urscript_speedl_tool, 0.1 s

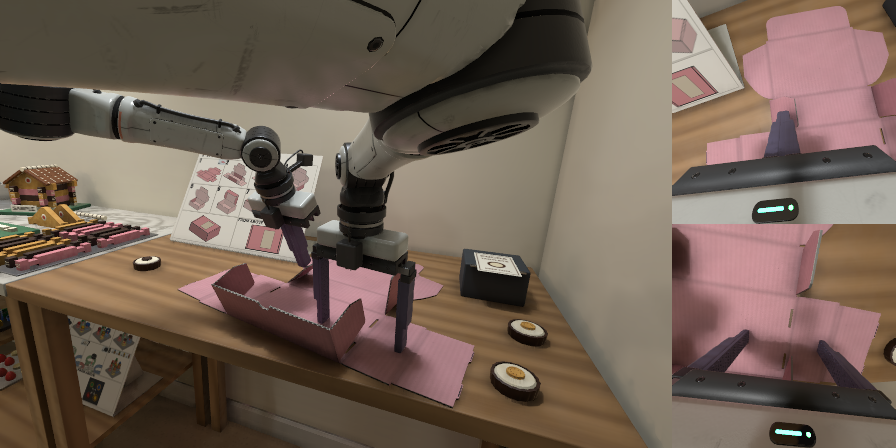R 49 285 471, 5 100 8, 85 0 -53, 128. L -59 243 656, 24 88 40, 85 0 -52, 0. Base. Camera 301, 1 24 97, 100 -4 0

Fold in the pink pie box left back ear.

speedl(in_tool([0.000, 0.000, 0.000, 0.00, 0.00, 0.00]), a=5) # right
rq_move(0) # right
speedl(in_tool([0.070, -0.143, -0.122, 0.01, -0.16, 0.00]), a=5) # left
rq_move(175) # left
set_base([0.000, 0.000, 0.00])
